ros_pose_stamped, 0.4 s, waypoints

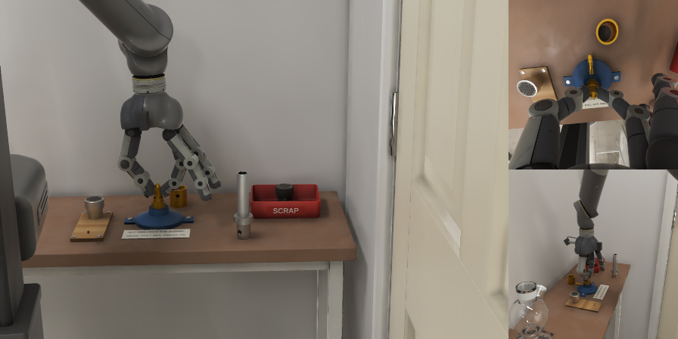R 503 -257 72, -1 -3 -100, -24 -97 3, 7, tips 0 -16 175, 30 101 174, 0 14 177, -30 94 177. Camera -973 -257 570, 95 -12 -31, -13 -99 -1
pose: {position: {x: 0.5027, y: -0.2568, z: 0.0723}, orientation: {x: 0.993, y: -0.121, z: -0.005, w: 0.015}}
gripper: {position: 0.0067}
thumb: {thumb_x: 0.0000, thumb_y: -0.0164, thumb_z: 0.1754}
index: {index_x: 0.0303, index_y: 0.1005, index_z: 0.1743}
middle: {middle_x: 0.0000, middle_y: 0.0136, middle_z: 0.1772}
ring: {ring_x: -0.0303, ring_y: 0.0944, ring_z: 0.1766}

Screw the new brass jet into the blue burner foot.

pose: {position: {x: 0.5016, y: -0.2569, z: 0.0732}, orientation: {x: 0.830, y: -0.557, z: -0.010, w: 0.010}}
gripper: {position: 0.0000}
thumb: {thumb_x: 0.0000, thumb_y: 0.0040, thumb_z: 0.1657}
index: {index_x: 0.0303, index_y: 0.1002, index_z: 0.1745}
middle: {middle_x: 0.0000, middle_y: -0.0163, middle_z: 0.1613}
ring: {ring_x: -0.0303, ring_y: 0.0942, ring_z: 0.1767}
